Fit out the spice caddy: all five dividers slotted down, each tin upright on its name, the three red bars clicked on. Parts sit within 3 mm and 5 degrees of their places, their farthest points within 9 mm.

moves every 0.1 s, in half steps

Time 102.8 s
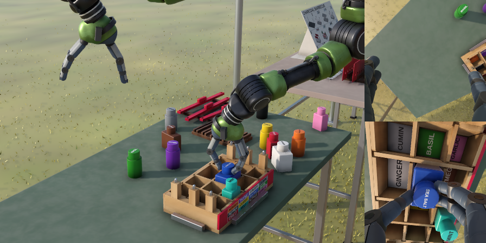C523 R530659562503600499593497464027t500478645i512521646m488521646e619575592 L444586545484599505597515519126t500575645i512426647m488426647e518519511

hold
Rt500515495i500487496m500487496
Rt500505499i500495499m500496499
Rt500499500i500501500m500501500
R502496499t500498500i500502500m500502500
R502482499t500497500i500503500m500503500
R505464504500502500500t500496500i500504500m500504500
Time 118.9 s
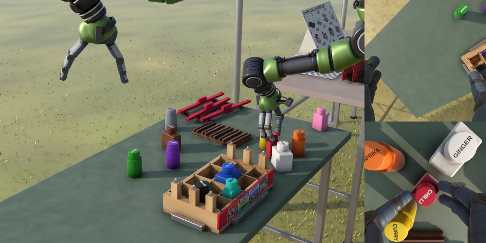C523 R573662623515598488439500421038t500472645i512527646m488527646e630575589 L444586545484599505597515519126t500575645i512426647m488426647e518519511

Rt500504500m500496500
Rt500504500i500495500m500496500
Rt500504500i500496500m500496500
Rt500504500i500495500m500496500
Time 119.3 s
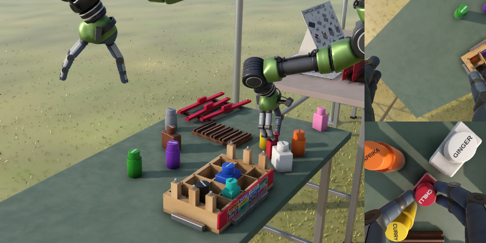C523 R573662623515598488439500421027t500477645i512521646m488522646e630575589 L444586545484599505597515519126t500575645i512426647m488426647e518519511

Rt500504500i500495500m500496500
Rt500499500i500499500m500496500
Ri500501500m500496500
Rt500504499i500496499m500498500
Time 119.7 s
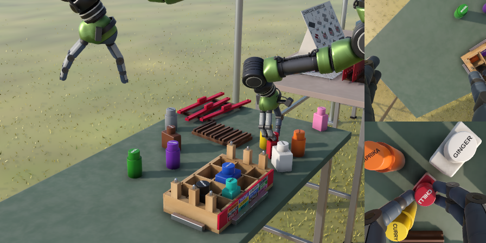C523 R573662623515598488439500421025t500477645i512519647m488519646e630575589 L444586545484599505597515519126t500575645i512426647m488426647e518519511

Rt500514496i500490497m500494498
Rm500494498
R502490499t500514495i500489497m500491497
R502474499t500514495i500488496m500490496
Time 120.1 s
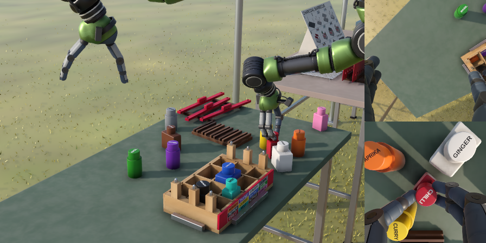C523 R573661623515598488439500421021t500480645i512518647m488518646e630575589 L444586545484599505597515519126t500575645i512426647m488426647e518519511

R500450496500494500500t500514495i500487496m500489496
R497422488500482500500
R486404469500468500500t500515494i500486495m500489496
R471396443500452500500t500517493i500485494m500487495
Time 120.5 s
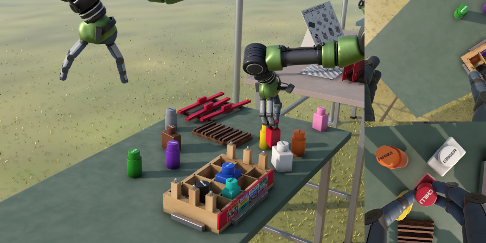C523 R571648620516598490449500414020t500481645i512518647m488518646e634574588 L444586545484599505597515519126t500575645i512426647m488426647e518519511

R457404414500438500500t500519492i500483493m500485494
R445420395500428500500t500520492i500482493
R442442386498422501500
R441458384497420499500
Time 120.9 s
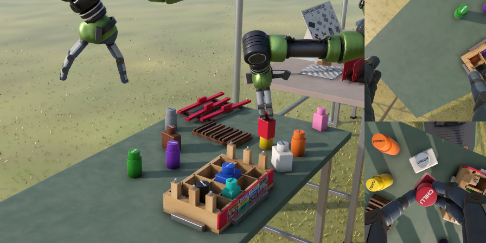C523 R562635603519598498490500401020t500481645i512518647m488518646e636574594 L444586545484599505597515519126t500575645i512426647m488426647e518518511

R442470386497420499500
R441476388496420500500
R444482389496420500500
R445486391496420500500
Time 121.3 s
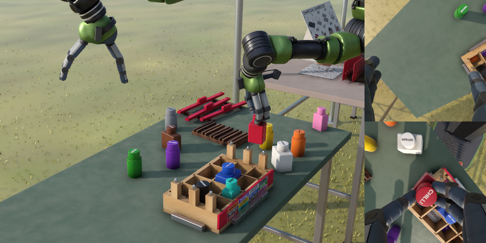C523 R553631586519598505531499405020t500481645i512518647m488518646e629575596 L444586545484599505597515519126t500575645i512426647m488426647e518519511

R445490391498420501500
R443494392498420501500
R443496392497420499500
R442498390497420499500
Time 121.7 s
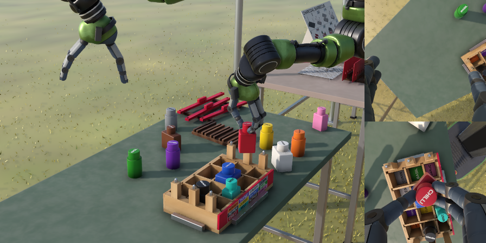C523 R542629565514598514576498435020t500481645i512518647m488518646e621575594 L444586545484599505597515519126t500575645i512426647m488426647e518519511

R440500387497420499500
R440504382497420499500
R438512379497422499500
R435522373496424500500
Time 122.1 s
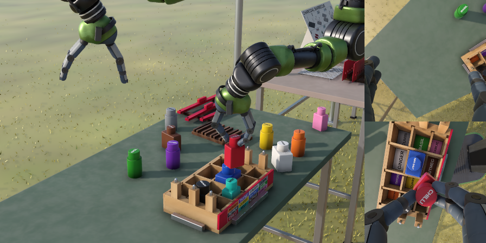C523 R531631545507598518597497477020t500481645i512518647m488518646e612575587 L444586545484599505597515519126t500575645i512426647m488426647e518519511

R438538383496430500500
R449554400498440501500
R464564431498456501500
R481562460498472501500
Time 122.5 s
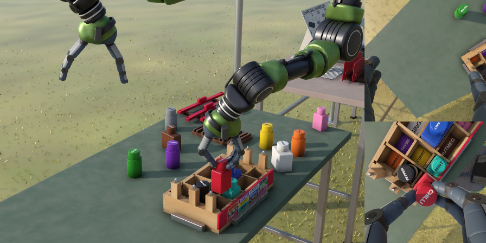C523 R523640528501598520599497511020t500481645i512518647m488518646e603573578 L444586544484599505597515519126t500575645i512426647m488426647e518519511

R494548485
hold
R501510502
hold
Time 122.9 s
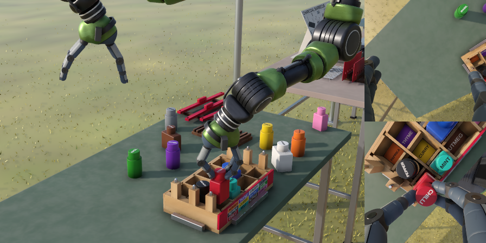C523 R522645527500598519599497514020t500481645i512518647m488518646e602572577 L444586545484599505597515519126t500575645i512426647m488426647e518519511

hold
hold
R502500503497498499500
R503502505496496500500
R505512504496496500500
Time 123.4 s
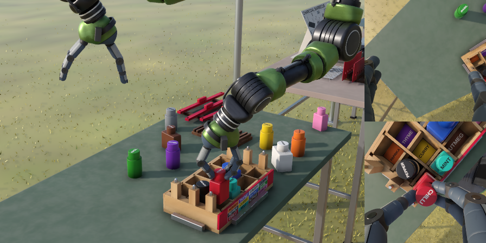C523 R522645528500598518599497515020t500481645i512518647m488518646e602572577 L444586544484599505597515519126t500575645i512426647m488426647e518519511

R504522502
R504538502
R503548501
R502550499
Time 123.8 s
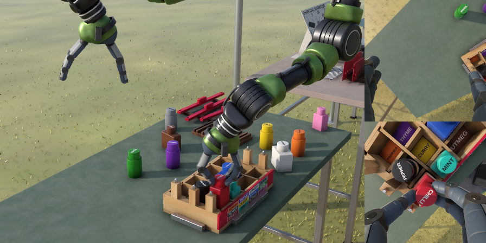C523 R522651528500599517599497516020t500481645i512518647m488518646e602572577 L444586545484599505597515519126t500575645i512426647m488426647e518519511

R502544499
R502530499
R503518501
R503508501
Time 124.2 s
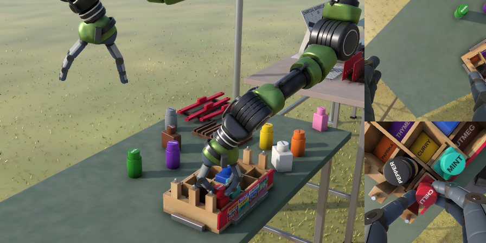C523 R522657528500599517599497516020t500481645i512518647m488518646e600572576 L444586544484599505597515519126t500575645i512426647m488426647e518519511

hold
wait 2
Rt500514495i500486495m500488496
Rt500505499i500495499m500496499
Rt500499500i500501500m500501500
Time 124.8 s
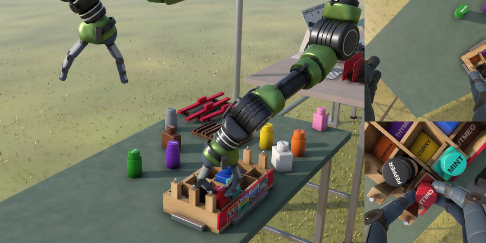C523 R522658528500599517599497516021t500480645i512518647m488518646e600572575 L444586544484599505597515519126t500575645i512426647m488426647e518519511

R503496501t500498500i500502500m500502500
R503484501t500497500i500503500m500503500
R504468502t500497500i500504500m500504500
R514454515498504501500t500490500i500511500m500510500
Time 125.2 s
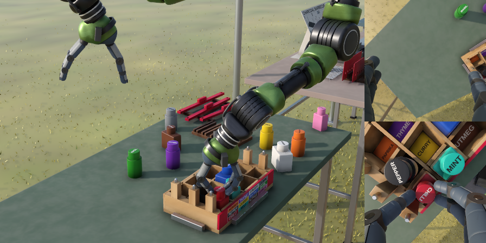C523 R522657528500599516599497516026t500477645i512521647m488521646e601572576 L444586545484599505597515519126t500575645i512426647m488426647e518519511

R527448535497510499500t500492500i500509499
R549456564496518500500
R564466590496524500500t500498500i500502500
R580482609496530500500
